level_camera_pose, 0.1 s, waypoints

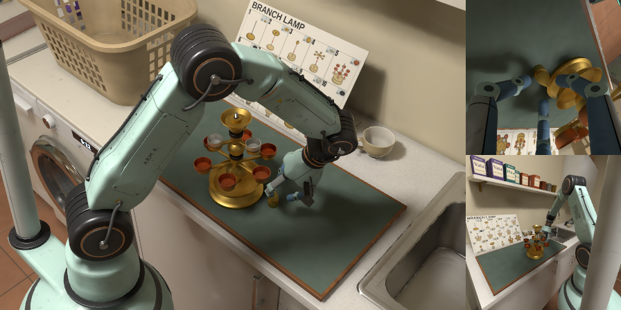R 116 935 859, -39 90 21, -79 -44 42, 42, tips 0 -29 147, 25 14 147, -25 14 147. Base. Camera 1014, 0 69 72, 100 0 0
R529734465461590521421456542042t500500500i500500500m500500500 B500500500

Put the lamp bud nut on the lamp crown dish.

R527738465461590521421456542042 B500501501
